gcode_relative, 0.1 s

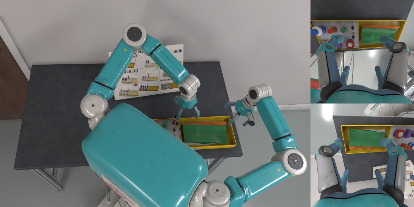R 477 -184 1086, -10 10 -99, 5 99 10, 105, tips 0 -59 123, 59 0 124, 0 59 124, -59 0 124. L 359 18 1087, 9 -10 -99, 99 -4 10, 106, tips 0 60 123, 59 0 123, 0 -59 123, -59 0 123. Base. Camera -240 -145 2167, 43 24 -87, 60 -79 8

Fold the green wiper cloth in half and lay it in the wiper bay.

T1 G91 G1 X-2.4 Y-2.2 Z5.5 A0.0 B0.0 C0.0 S111.7
T1 M100 (thumb) 0.0 3.3 0.0
T1 M100 (index) -3.0 0.0 0.1
T1 M100 (middle) 0.0 -3.1 0.1
T1 M100 (ring) 3.1 0.0 0.0
T2 G91 G1 X-2.4 Y2.3 Z5.9 A0.0 B0.0 C0.0 S110.6
T2 M100 (thumb) 0.0 -4.1 0.0
T2 M100 (index) -3.2 0.0 0.0
T2 M100 (middle) 0.0 3.1 0.0
T2 M100 (ring) 3.1 0.0 0.0
